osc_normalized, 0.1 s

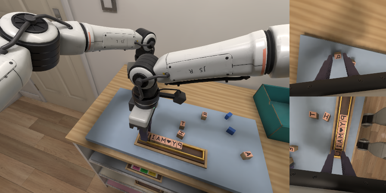R 401 75 70, 0 0 -100, -100 10 0, 23. L 597 126 52, -1 0 -100, 28 -96 0, 38. Base. Camera 149 19 511, 69 16 -71, 23 -97 0

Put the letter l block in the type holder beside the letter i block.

[0.002, -0.011, -0.011, 0.000, 0.000, 0.000, 0.78, 0.000, 0.000, 0.000, 0.000, 0.000, 0.000, 0.41, 0.000, 0.000, 0.000]
